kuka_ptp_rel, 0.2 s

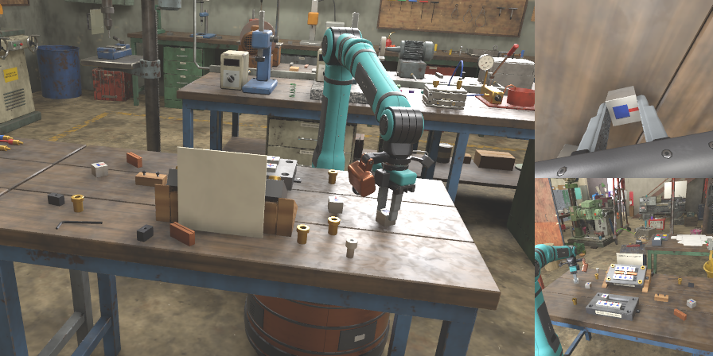R joints -28 -5 112 0 72 72, 534 255 31, 0 0 -100, 69 72 0, 35. Base. Camera 1651 324 524, -88 -31 -36, -35 94 5

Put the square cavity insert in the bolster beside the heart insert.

PTP_REL {A1 0.90, A2 -1.21, A3 -1.22, A4 0.00, A5 2.46, A6 -5.28}
GRIP(0.2)
